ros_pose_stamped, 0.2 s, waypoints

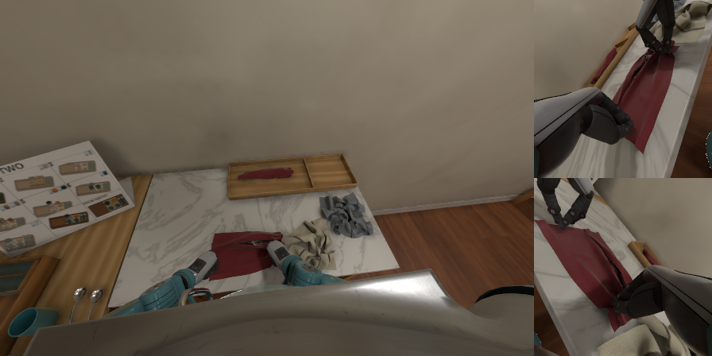R 252 -57 868, 7 2 -100, 94 33 7, 0, tips 15 44 124, 22 49 125, 6 51 126. L 246 156 869, 6 -3 -100, -87 48 -7, 0, tips 13 -44 122, 23 -51 126, 2 -51 126. Base. Camera 96 -9 1541, 60 -8 -79, -13 -99 0
right_pose: {position: {x: 0.2516, y: -0.0569, z: 0.8681}, orientation: {x: 0.578, y: 0.815, z: 0.027, w: 0.021}}
right_gripper: {position: 0.0000}
right_thumb: {thumb_x: 0.0148, thumb_y: 0.0441, thumb_z: 0.1241}
right_index: {index_x: 0.0216, index_y: 0.0488, index_z: 0.1252}
right_middle: {middle_x: 0.0062, middle_y: 0.0512, middle_z: 0.1255}
left_pose: {position: {x: 0.2460, y: 0.1556, z: 0.8685}, orientation: {x: -0.508, y: 0.861, z: -0.027, w: 0.018}}
left_gripper: {position: 0.0000}
left_thumb: {thumb_x: 0.0133, thumb_y: -0.0443, thumb_z: 0.1223}
left_index: {index_x: 0.0231, index_y: -0.0507, index_z: 0.1258}
left_middle: {middle_x: 0.0024, middle_y: -0.0508, middle_z: 0.1258}
base: {forward: 0.0000, left: 0.0000, turn_left: 0.000}

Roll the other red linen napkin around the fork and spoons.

right_pose: {position: {x: 0.2515, y: -0.0571, z: 0.8690}, orientation: {x: 0.578, y: 0.815, z: 0.025, w: 0.017}}
right_thumb: {thumb_x: 0.0196, thumb_y: 0.0775, thumb_z: 0.1057}
right_index: {index_x: 0.0184, index_y: 0.0249, index_z: 0.1125}
right_middle: {middle_x: 0.0049, middle_y: 0.0384, middle_z: 0.1180}
left_pose: {position: {x: 0.2457, y: 0.1554, z: 0.8692}, orientation: {x: -0.509, y: 0.861, z: -0.024, w: 0.014}}
left_gripper: {position: 0.0001}
left_thumb: {thumb_x: 0.0139, thumb_y: -0.0449, thumb_z: 0.1222}
left_index: {index_x: 0.0228, index_y: -0.0498, index_z: 0.1259}
left_middle: {middle_x: 0.0034, middle_y: -0.0508, middle_z: 0.1258}
base: {forward: 0.0000, left: 0.0002, turn_left: 0.000}
